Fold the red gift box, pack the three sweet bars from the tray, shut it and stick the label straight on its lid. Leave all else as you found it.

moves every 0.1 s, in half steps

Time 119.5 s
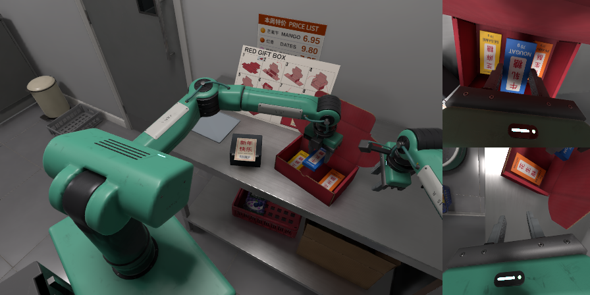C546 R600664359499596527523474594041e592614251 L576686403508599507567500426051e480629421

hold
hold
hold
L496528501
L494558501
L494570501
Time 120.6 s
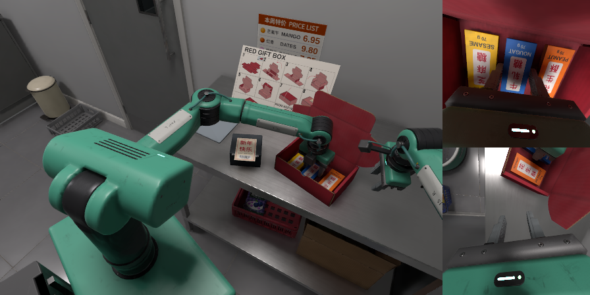C546 R600664359499596527523474594041e592614251 L575707403508599507567500426051e480640422

L498514498
L498512498500500502500
hold
hold
L498498500500500500500
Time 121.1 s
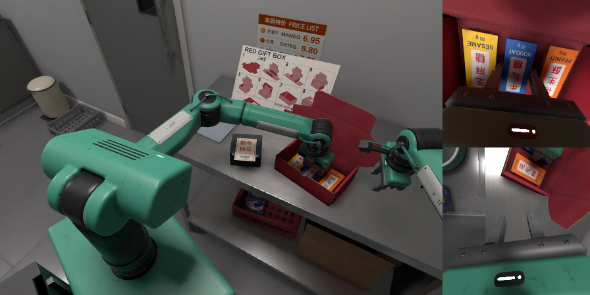C546 R600664359499596527523474594041e592614252 L575708403508599508567501426051e481640422

hold
hold
hold
L498498498500500500506
hold
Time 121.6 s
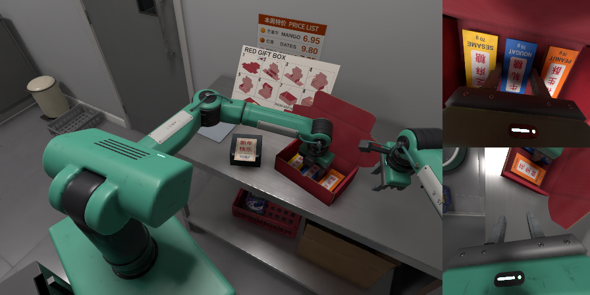C546 R600664359499596527523474594041e592614251 L575708403507599508567501426057e481640422

R498496502500502500500 L498496498
R507482531493520506500 L496464499
R519462568484544512500 L496424499
R530454590478556513500 L495400503498498498500
R539456594478558513500 L491394508498496500500
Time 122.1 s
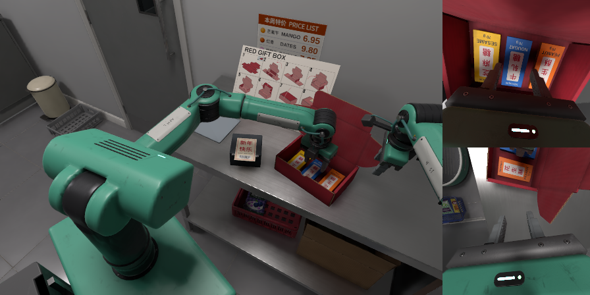C546 R605658371498598517549486586041e588610270 L575695403508599508568500426057e480634422

R543466577484548510500 L483408518498486500500
R543474558489536506500 L471426529496474501500
R538482545491528506500 L463438539494464499497
R520490526495516503500 L454444553494454499500
L444448565492444502500
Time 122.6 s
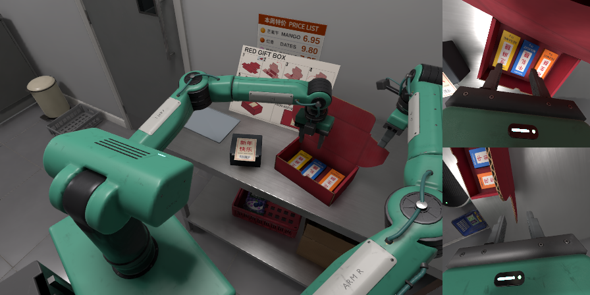C546 R615652387494600507574500568041e575612300 L567676413506600505585498447054e472625427

R501498496 L441444566492440500497
L443444566492440500500
L451448566490440500497
L462456561490440502500e473480508
L481462553492440502497
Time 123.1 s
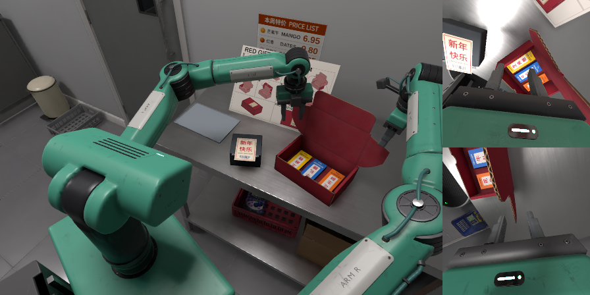C546 R615651387495600507574499568041e575612300 L554662430505600500600495501048e458619433

L499468545492440500500
L520476537492440500497
L533480532492440500500
L543484530492440500500
L542488526492444500500
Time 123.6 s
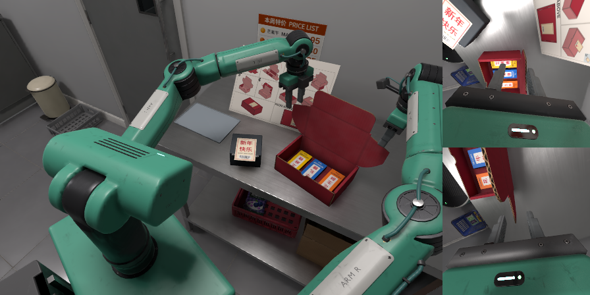C546 R615652387495600507574499568041e575612300 L559656442506600496583498555042e465617429

L525492513496466501500
L507496503
hold
hold
L498498498500500500500
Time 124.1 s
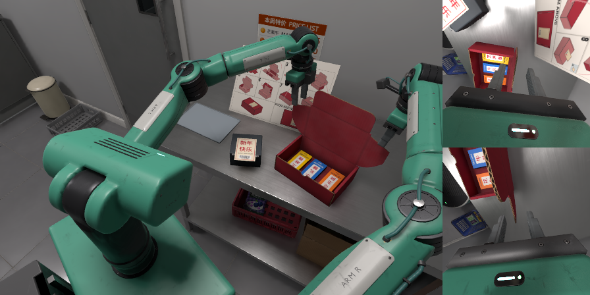C546 R615651387495600507574499568041e575612300 L563655444506600495574499567042e469617426

hold
hold
R497502497
R497500495
hold
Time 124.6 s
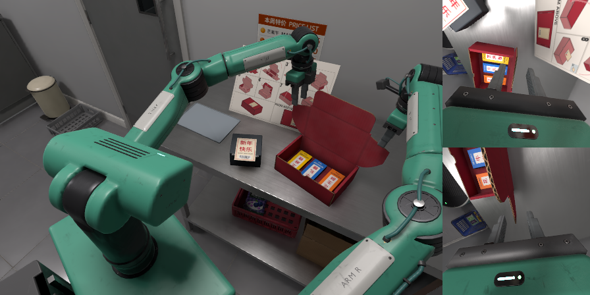C546 R615652387495600507574499568041e576612300 L563655444506600495574499567042e469617426

hold
hold
R497518497500502500500 L499516494
R497536497 L498534492498498500500
R497546495498502500500 L499544494
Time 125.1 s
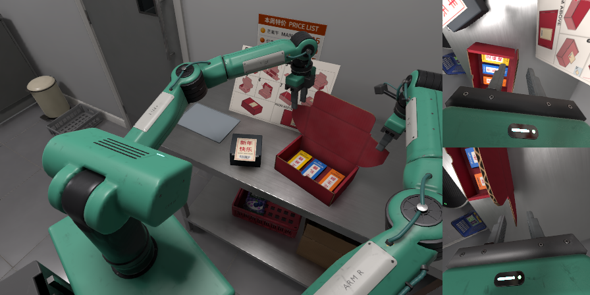C546 R615657386495600507574499567041e577613299 L563660443506600494573500568042e468619427

R497542495 L499540494498498500500
R495524497 L499522494
R497506497
hold
R497498497500500500460 L497498497500500500460
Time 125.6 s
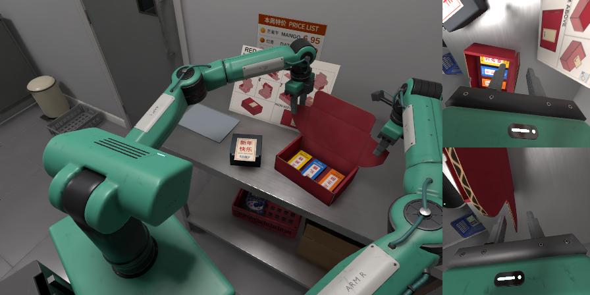C546 R615662386495600507575500567041e578616298 L563665443506600493573500568042e468621428

L497498497500500500460
L498498498500500500460
L498498498
hold
hold
R499498496
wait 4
L499498496
hold
hold
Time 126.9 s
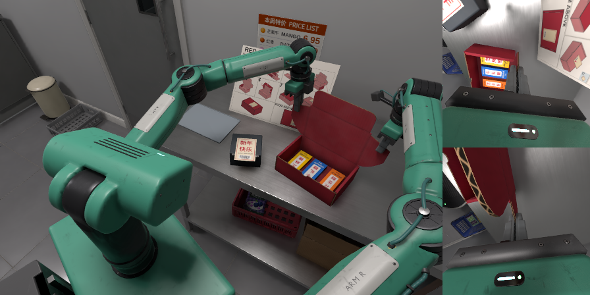C546 R615662386494600506574500567002e578616298 L563665442506600493573501568002e468621428

R501498475500506500500 L511498483502506500500
R501498457500514500500 L521498473
R495498456502528500500e522486450 L511498467502488498500
R483498469504542499500e514478460 L494498471501466496500
R474498483504548499500e508482470 L481498478501454496500
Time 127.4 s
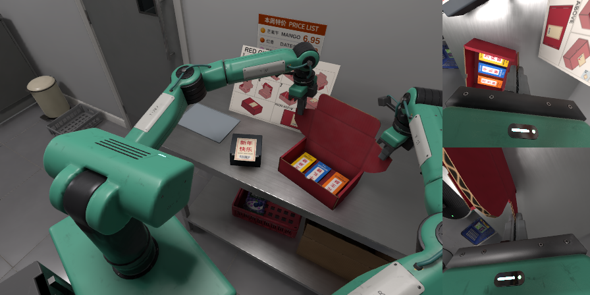C546 R613662379498600509588497547002e583611286 L564665437509600496563497578002e467621428

R473498489502550500500e504488481 L481498479499452496500
R476498493502550502500 L488498480498450498500
R478496494502548502500 L492496481498450498500
R481496496502550502500 L494496481498450498500e496488499
R479498498502550502500 L494496481498450498500
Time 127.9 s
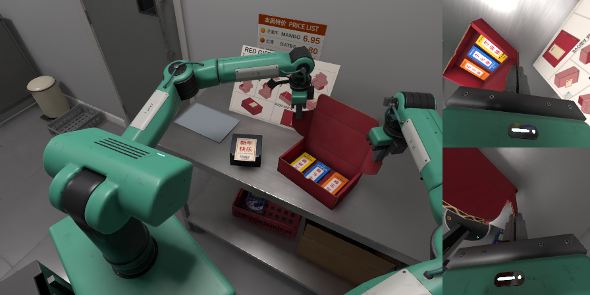C546 R608662377502599511600497502002e584607281 L562665432511599501522497598002e462618431

R480496500502550502500 L495496478496450499500
R480496502500550502500 L498496480496450499500
R480498504502550502500 L500498480496450499500
R480500504502550502500 L500498480496450499500
R482498504502550502500 L502498479496450499500
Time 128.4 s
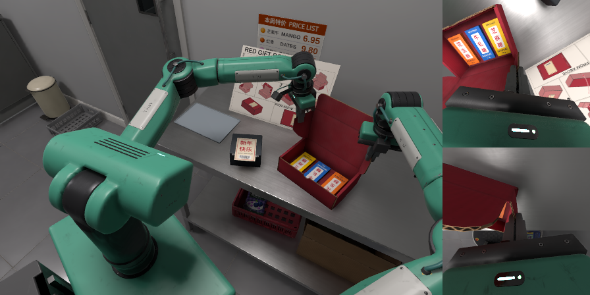C546 R603662379506599510590499457002e582603281 L562665428511599505476498597002e462616430

R483498506502550500500 L502498481496450499500
R483498508502550500500 L504498481495450497500
R483498508504550499500e485486517 L504498481497450497500
R483500508506550499500 L504498481497450495500
R482500504507546494500 L500500482500454492500
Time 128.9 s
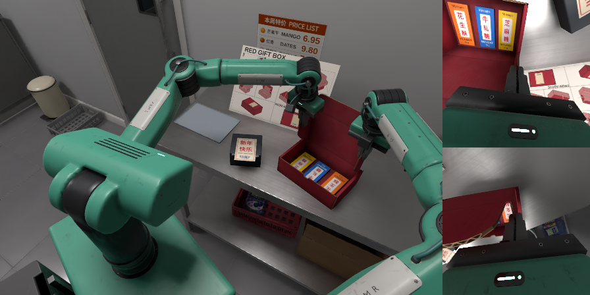C546 R599662381510599509566500425002e579599284 L563665423511599510439499579002e464613428

R480508494515530484500 L489506480508468482500
R476514483523512475500 L477514478516486472500
R474518475526504470500 L470518476520496469500e446494524
R474520475524502468500 L470518476520498469500e451496521
R478528476524502468500 L473524479520500467500e457504519
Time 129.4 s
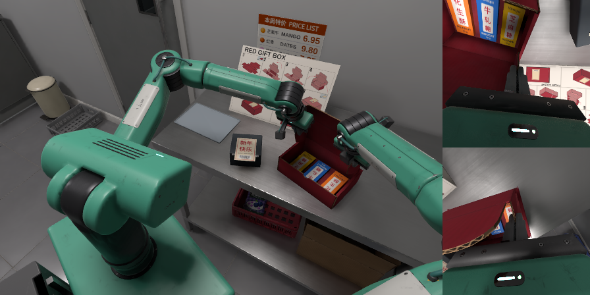C546 R592667377535589528556504417002e577590274 L558670418534589532429502570002e454610432

R479532478524502468500e509502476 L473528481520500467500
R481534479524502470500e528536478 L475530481520500469500
R486534481522500471500e528540488 L478530482522502469500
R489534480518494468500e522536497 L481530486525510472500
R492530481511490467500e526546496 L479526490524514478500
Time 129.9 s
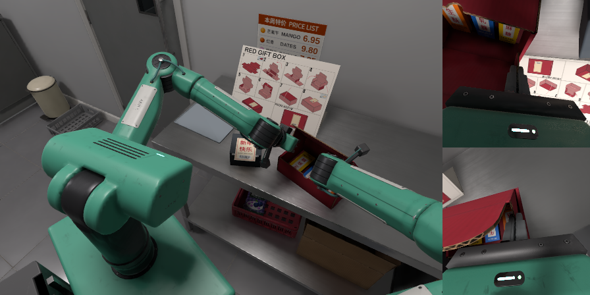C546 R588675373557568547561504421002e582594269 L554678414555567550432501574002e448613435

R495518487504492479500e522542497 L484514493514512487500
R501508494e511522502
hold
R502500498500502500500
R498498498500500500500 L497496495
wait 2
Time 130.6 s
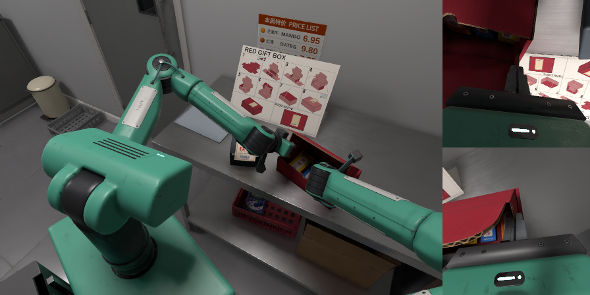C546 R587676372559564550563501423002e584599267 L552680414558563551434500575002e447615436

hold
R498498498
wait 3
R500500500500500500518
hold
hold
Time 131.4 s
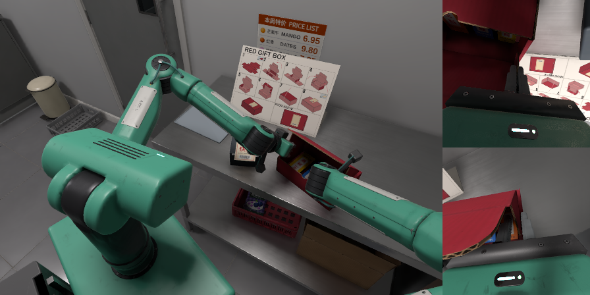C546 R587676372559564549563501422020e584599268 L552680414559563550435501576002e447615436

hold
R498496498
R491486486500502500500
R481472469
R481466459505500515500
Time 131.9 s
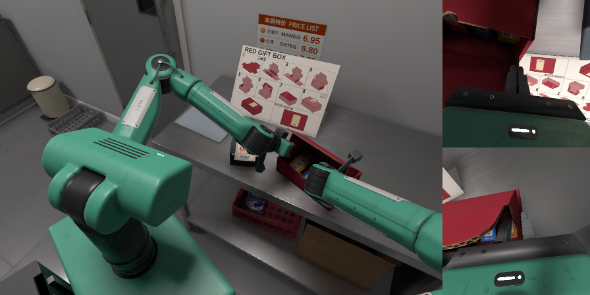C546 R586675370560564549563501422020e584597265 L552680414559563550435501576002e446615436

R490470455510500537540e514502411
R502480461513498552500e517516398
R511488465513498561500
R510490479515498562500
R506488489515498562500
